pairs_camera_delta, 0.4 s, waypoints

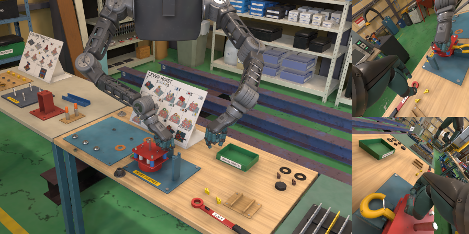R -51 147 1573, -2 88 47, 80 30 -52, 5, tips 18 33 106, 18 61 108, 6 45 63, -10 43 56. L 153 106 1384, -2 88 47, 93 -16 34, 17, tips 15 -25 125, 15 -70 125, 6 -43 74, -10 -40 66. Base. Camera 947, 2 -89 -46

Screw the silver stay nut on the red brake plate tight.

R: position x=-2 y=-1 z=+1 rotation rx=-1.1 ry=+39.6 rz=+20.5 grip=-5 thumb thumb_x=+0 thumb_y=+6 thumb_z=-2 index index_x=+2 index_y=-9 index_z=-4 middle middle_x=+0 middle_y=+0 middle_z=+0 ring ring_x=+0 ring_y=+0 ring_z=+0 | L: position x=+0 y=+0 z=+0 thumb thumb_x=+0 thumb_y=+0 thumb_z=+0 index index_x=+0 index_y=+1 index_z=+0 middle middle_x=+0 middle_y=+0 middle_z=+0 ring ring_x=+0 ring_y=+0 ring_z=+0 | base forward=+0 left=+0 turn_left=+0.0
